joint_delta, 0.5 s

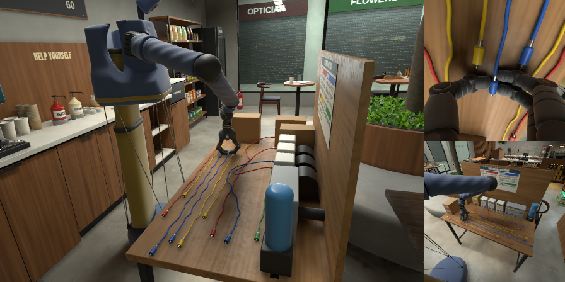R joints 76 45 -117 114 -56 -22 -21, 561 -219 1, 1 7 -100, -100 10 -1, 9, tips 0 -17 158, 15 13 158, -15 15 159. Torso joints 915. Base. Camera 543 -1743 637, -5 94 -34, 100 4 -5

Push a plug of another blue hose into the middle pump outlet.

R512504499513495503508491t500510495i500492497m500493496 T502
